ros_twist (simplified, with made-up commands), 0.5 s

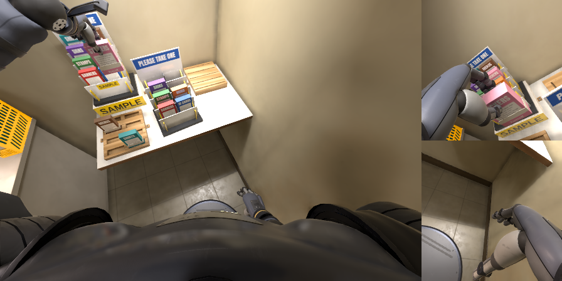R 174 -143 751, -6 11 -99, 100 8 -5, 96, tips 15 -12 123, 21 106 124, 4 106 125, -13 107 122, -28 104 102. L 637 374 1182, 31 13 -94, -86 -38 -34, 21, tips 15 -28 124, 23 -64 125, 6 -64 125, -10 -42 56, -22 -41 51. Base. Camera 117 -1 1436, 50 -1 -87, -2 -100 0

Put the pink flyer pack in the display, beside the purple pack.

right_twist: {linear: {x: 0.000, y: 0.000, z: 0.000}, angular: {x: 0.00, y: 0.00, z: 0.00}}
right_gripper: {position: 0.096}
right_thumb: {thumb_x: 0.000, thumb_y: 0.000, thumb_z: 0.000}
right_index: {index_x: 0.000, index_y: 0.000, index_z: 0.000}
right_middle: {middle_x: 0.000, middle_y: 0.000, middle_z: 0.000}
right_ring: {ring_x: 0.000, ring_y: 0.000, ring_z: 0.000}
right_little: {little_x: 0.000, little_y: 0.000, little_z: 0.000}
left_twist: {linear: {x: 0.034, y: -0.182, z: 0.088}, angular: {x: -0.02, y: 0.06, z: 0.03}}
left_gripper: {position: 0.007}
left_thumb: {thumb_x: 0.000, thumb_y: 0.000, thumb_z: 0.000}
left_index: {index_x: 0.000, index_y: 0.000, index_z: 0.000}
left_middle: {middle_x: 0.000, middle_y: 0.000, middle_z: 0.000}
left_ring: {ring_x: 0.000, ring_y: 0.000, ring_z: 0.000}
left_little: {little_x: 0.000, little_y: 0.000, little_z: 0.000}
cmd_vel: {linear: {x: 0.000, y: 0.000}, angular: {z: 0.000}}
